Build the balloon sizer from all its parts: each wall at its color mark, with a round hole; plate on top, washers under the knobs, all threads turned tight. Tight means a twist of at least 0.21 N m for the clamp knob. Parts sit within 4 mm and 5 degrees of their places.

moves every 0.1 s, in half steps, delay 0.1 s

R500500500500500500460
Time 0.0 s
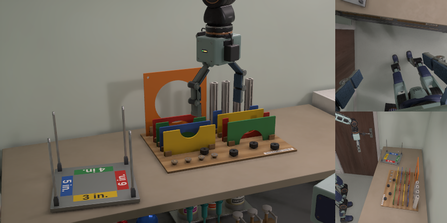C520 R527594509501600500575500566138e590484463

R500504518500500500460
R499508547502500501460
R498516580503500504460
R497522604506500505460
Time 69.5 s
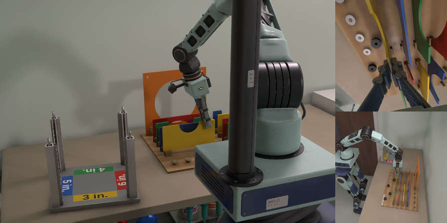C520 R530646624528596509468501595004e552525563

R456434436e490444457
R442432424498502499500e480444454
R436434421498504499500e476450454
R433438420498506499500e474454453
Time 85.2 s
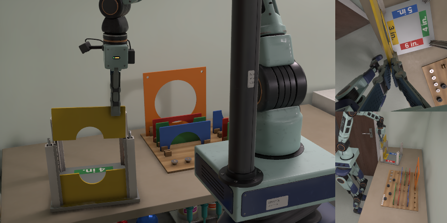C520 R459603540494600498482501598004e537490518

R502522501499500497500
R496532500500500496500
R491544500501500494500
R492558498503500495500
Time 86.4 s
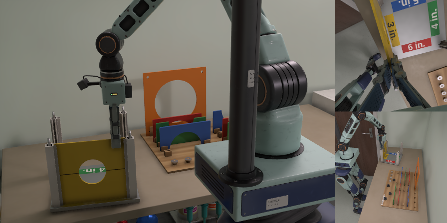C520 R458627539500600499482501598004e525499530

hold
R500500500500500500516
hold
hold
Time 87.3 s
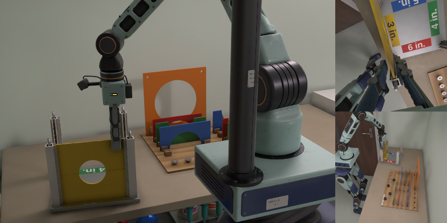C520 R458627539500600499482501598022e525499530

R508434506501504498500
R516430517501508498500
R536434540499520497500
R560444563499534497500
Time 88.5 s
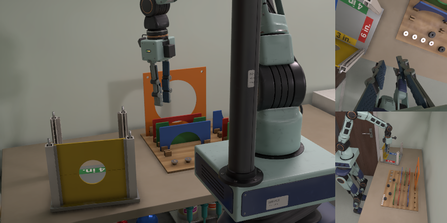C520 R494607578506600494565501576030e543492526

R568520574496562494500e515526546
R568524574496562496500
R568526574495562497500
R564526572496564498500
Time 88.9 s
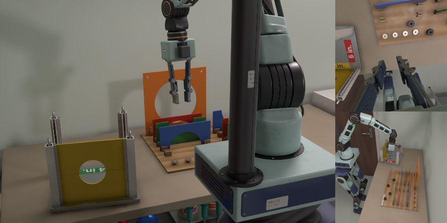C520 R509612594505599487593500538030e546498536

R563528572496564498500
R564530570496562500500
R564532570496562500500
R562532569495562502500
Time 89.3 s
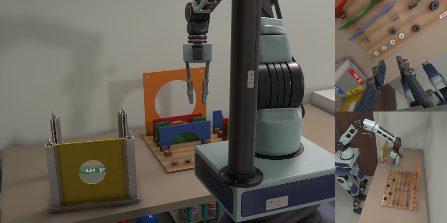C520 R523619609499598482600500490030e549506547

R560532568495562502500
R562534569495562502500
R562534569496562503500
R560536568496562503500
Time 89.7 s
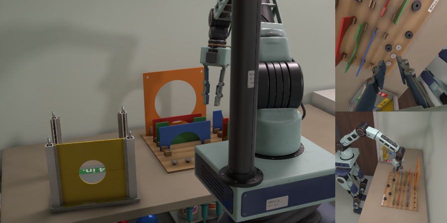C520 R536626624489597480584499446030e554517558

R558536567497564505500
R557536564497562505500
R552532557498554504500
R543528548500544504500
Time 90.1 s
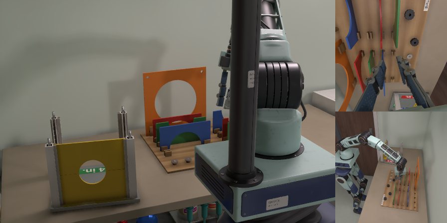C520 R549634638478596485551498414030e561531566

R530520535501532503500
R521512521502520501500
R508506511502510501500
hold
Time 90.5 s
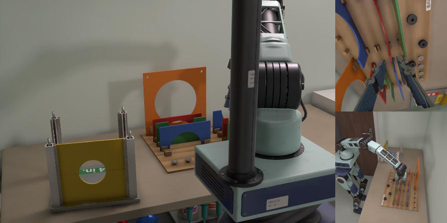C520 R555638645473596490532499405030e566539570

R500500500
hold
R498504499
R498524499
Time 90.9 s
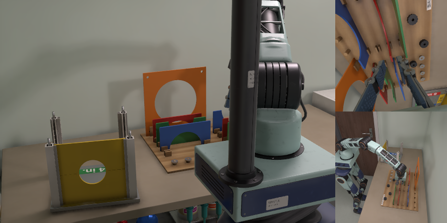C520 R555638645473596490531499405030e566539570

R498548499501498498500
R497556501
R498552499
R500540500
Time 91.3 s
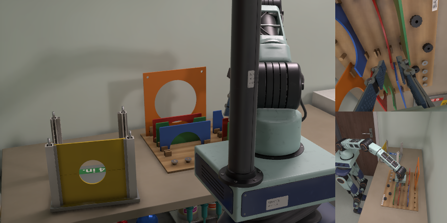C520 R554647645474596490532499405030e566543571

R500532500
R501516503
R500506500
hold
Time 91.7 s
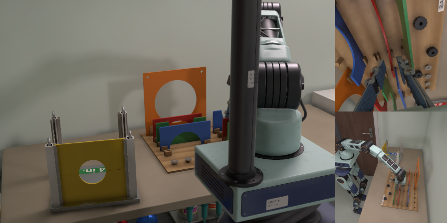C520 R554653645474596490532499405030e566547572

R500500500500500500470
R500500500
hold
hold
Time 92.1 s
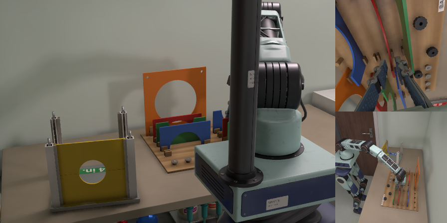C520 R554653645474596490532499405016e566547572

hold
hold
hold
hold
R500474500
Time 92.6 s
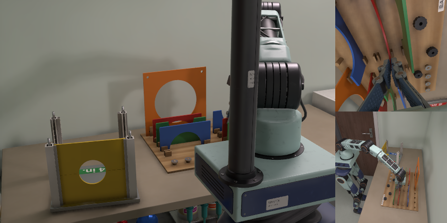C520 R554653644474596490532499405004e566546572

R498448499
R493418492500496500500
R483404480500490500500
R463402462500482500500
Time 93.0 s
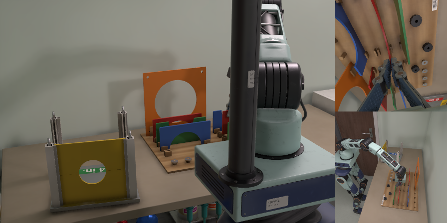C520 R554643644474596490533499405004e565540570

R446410442498476499500e482418460
R431428428498470499500
R426444420497468501500
R419458415497466501500
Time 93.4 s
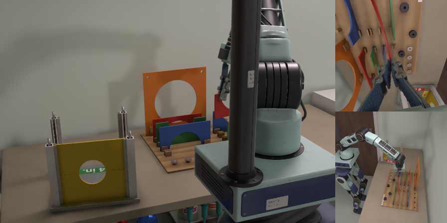C520 R543624633476596487548500412004e561521561

R418464414498464499500
R416468413498462499500
R419470412497462501500
R418474414497462501500
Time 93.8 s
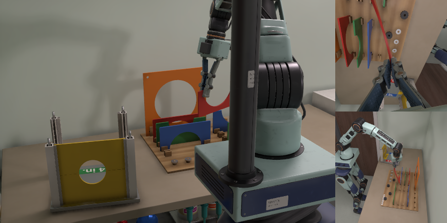C520 R525615614480596481569500428004e554508550

R418474414498462499500
R414472412498462499500
R415470411497462501500
R419472412497460501500
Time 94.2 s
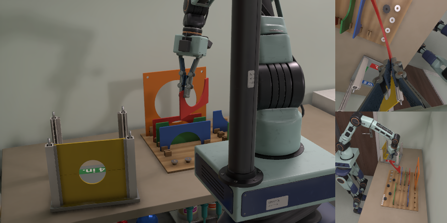C520 R507609595487596475587499451004e547500540

R419472412499460502500
R417470411499460502500
R418468414500460500500
R419466415498460499500
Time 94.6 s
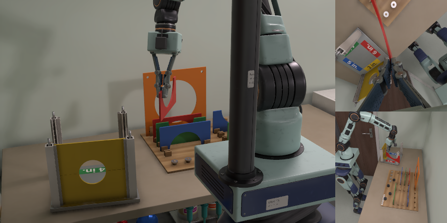C520 R489603576494596472598500479004e540496532

R421466416497462501500
R430470425497466501500e477498488
R442474437499472502500e481502493
R459482457499480502500
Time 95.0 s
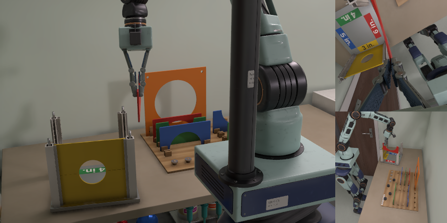C520 R472595559503596471600499507004e534494527

R475488474500486500500
R488494487
hold
R500500500
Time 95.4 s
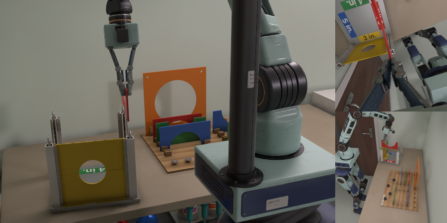C520 R466593552506596472598499519004e531495526

hold
R500504500
R501522498504500502500
R501540498508500502500
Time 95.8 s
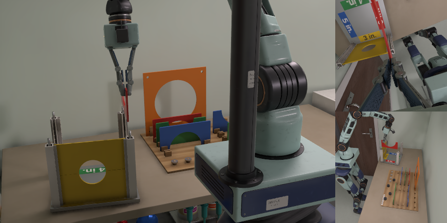C520 R466593552506596471598500518004e531495526

R501544498509500500500
R499538497506500501500
R501526498
R502518496
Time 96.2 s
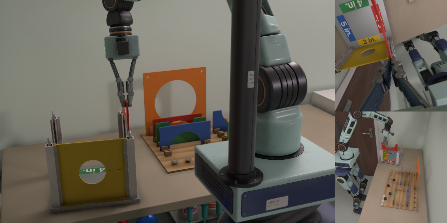C520 R466602551505597476598499519004e530495526

R500516496
R500518496
R500524500498500499500
R500530504496500498500
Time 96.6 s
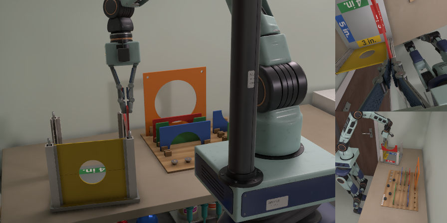C520 R466606551505597476598500519004e530496527

R498544508494500499500
R497556510492500498500
R498572508
R498586504499500502500
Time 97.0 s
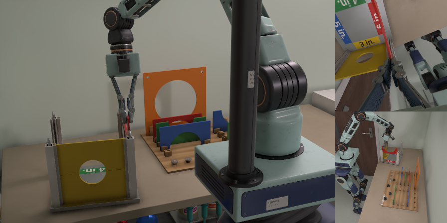C520 R466615552507596472598499519004e526501534

R500592500
R500592500
R500588500
R499578502
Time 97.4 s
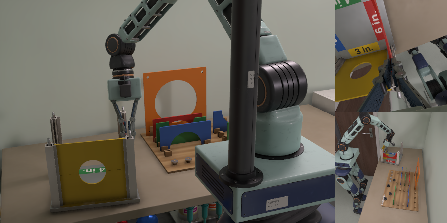C520 R466635552506595471598499519004e521509541

R499558502
R500542500
R500528500500502500500
R500520500
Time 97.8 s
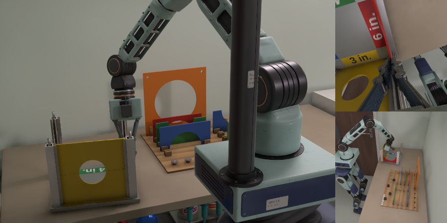C520 R466648552506596471598499519004e516516546

R499510502
hold
hold
R499500502500500500516
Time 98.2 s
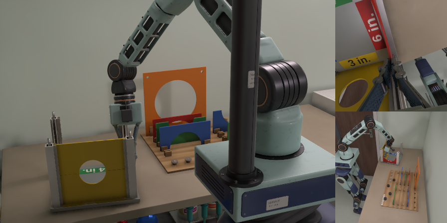C520 R466651552506595471598499518004e515518547

hold
hold
R501500498
hold
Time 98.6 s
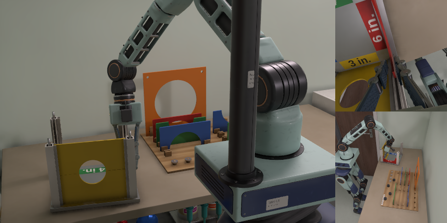C520 R466651553506596471598499518022e515518547

hold
hold
hold
R500478500e513488497
R502454501
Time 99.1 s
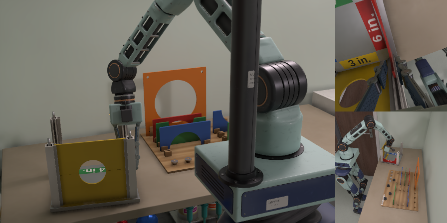C520 R466651552506595471598499518022e515518547

R504440506500502500500
R505438516500506500500
R513446547500516500500
R523458579500528500508
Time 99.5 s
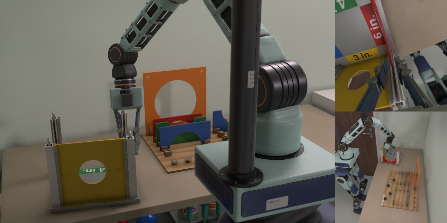C520 R467638555505596471599499515022e520512544

R530476600498538499500
R533490608498546499500
R534502611500552500500
R535506614502556501500
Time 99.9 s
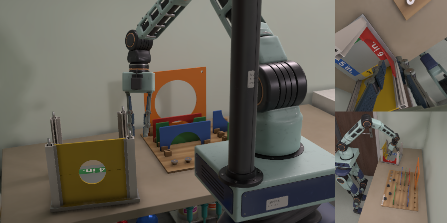C520 R474633577496596471599499484030e527512548

R533510613500558500500
R532510610500558500500
R533512613502560501500
R533512613502560501500e525536535
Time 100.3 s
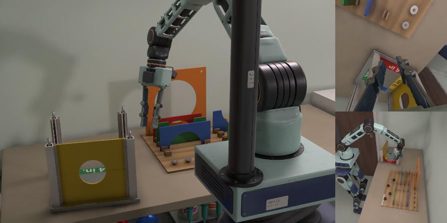C520 R481635601485595475583498444030e531519556

R534512611502560501500
R533512608502558501500
R529510595502552501500
R521506578503542499500
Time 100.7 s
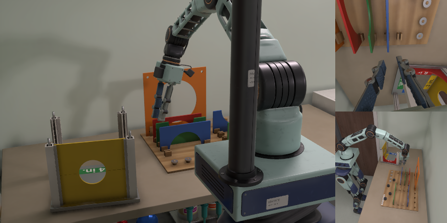C520 R488638625475596484550498414030e535528563

R513504554503530499500
R508502533502520501500
R504500518502510501500
hold
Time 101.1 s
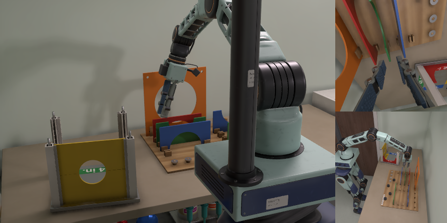C520 R491639635473596490532499405030e536534566

hold
hold
R501522503
R501546503501500498500
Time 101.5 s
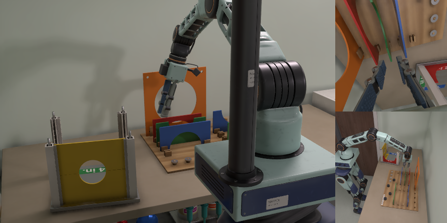C520 R491639636473596490531499405030e536535567

R501556503
R499546502
R499536502
R500530500
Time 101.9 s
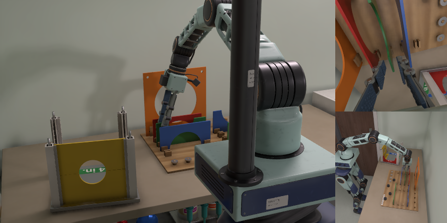C520 R492650636474596490531499405030e535540569

R500516500
hold
hold
R500500500500500500470
hold
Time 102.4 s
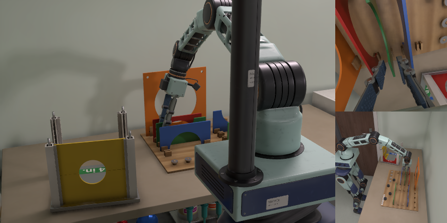C520 R492653636474596491531499405030e535543570

hold
hold
hold
hold
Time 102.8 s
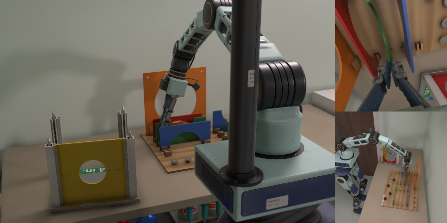C520 R492653636474596491531499405004e535543570

hold
hold
R500478500
R496452498
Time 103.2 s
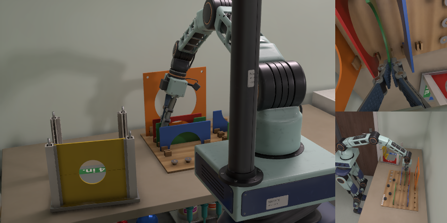C520 R492652636474596490532499405004e535543570

R485426490
R470412480
R453408470500502500500
R443408462
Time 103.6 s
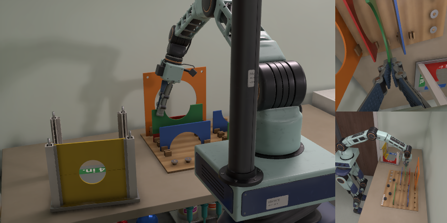C520 R487636634473596491531500405004e534533566

R435416456498502499500
R428420455498504499500
R423424453500504500500
R422430450500504500500
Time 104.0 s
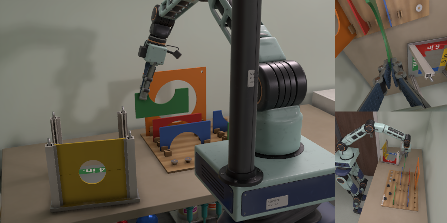C520 R472618624473596492528500404004e528521557

R419436448500504500500
R414442448500504500500
R411446445499504502500
R411452442499504502500
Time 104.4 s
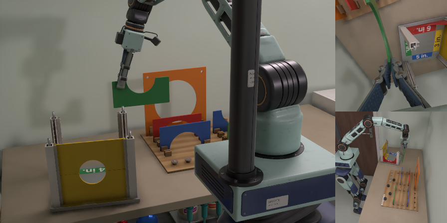C520 R454604613473596493525500403004e521515548

R408460443500504500500
R404466441498504499500
R402474440499504502500e459512479
R406480442499504502500e461516480
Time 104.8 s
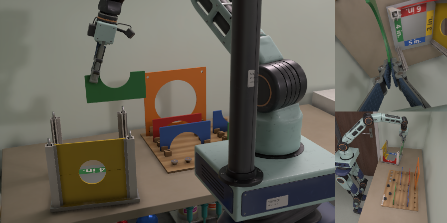C520 R433596601473596494522500402004e512514541

R418486450499504502500
R430492456500504500500
R451498469
R470498483
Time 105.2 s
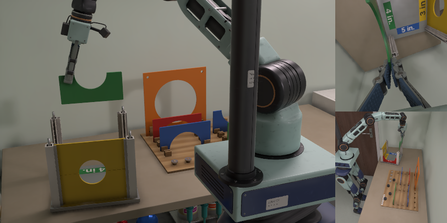C520 R416593590473596494519500402004e503518537

R486498493501502503500
hold
hold
hold
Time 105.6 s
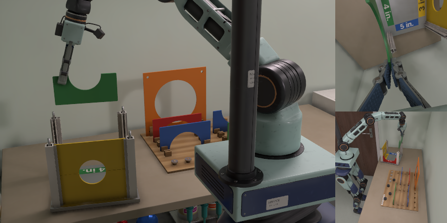C520 R413593588472596495518500402004e501519536

R500522500500500496500
R500544500501498489500
R496550498501498489500
R496540498502500492500
